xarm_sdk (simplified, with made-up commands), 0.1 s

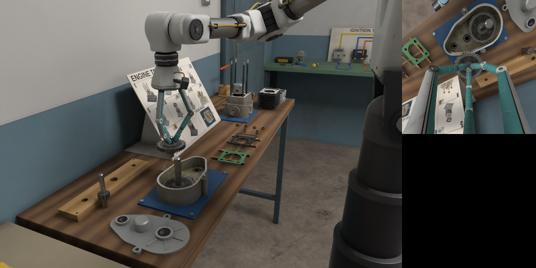R 507 -111 118, 0 0 -100, 90 44 0, 8, tips 0 -11 198, 9 5 198, -10 5 199. Base. Camera 151 615 451, 32 -87 -37, -94 -34 -1
arm.set_servo_cartesian([506.6, -111.5, 118.2, -180.0, 0.0, 115.9])
arm.set_gripper_position(40)
arm.move_thumb(0.0, -10.5, 198.1)
arm.move_index(8.8, 5.1, 198.3)
arm.move_middle(-9.5, 5.4, 198.5)
base.move(0.0, 0.0, 0.0)

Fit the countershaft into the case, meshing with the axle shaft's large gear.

arm.set_servo_cartesian([470.4, -92.2, 121.6, -180.0, 0.0, 134.3])
arm.set_gripper_position(46)
arm.move_thumb(0.0, 5.4, 192.1)
arm.move_index(-12.1, -6.9, 188.4)
arm.move_middle(12.3, -7.5, 188.5)
base.move(0.1, -0.1, 0.0)
